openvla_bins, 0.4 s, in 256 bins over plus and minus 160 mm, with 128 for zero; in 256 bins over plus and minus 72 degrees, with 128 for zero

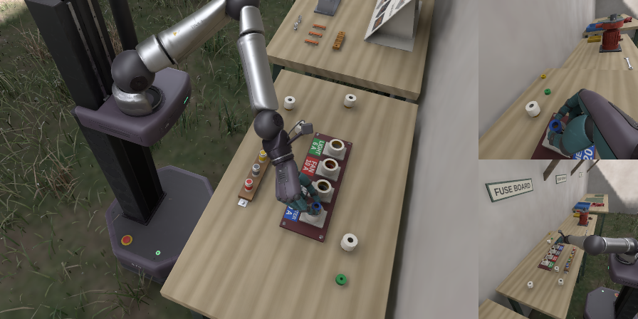R 194 116 897, 70 59 40, -30 75 -58, 10, tips 16 29 124, 15 65 125, 6 43 69, -10 41 61, -22 40 55. Base. Camera 848, 0 -61 -79

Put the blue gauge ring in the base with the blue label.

128 131 132 127 129 128 0 128 128 128 128 128 128 128 128 128 128 128 128 128 128 128 128 128 128
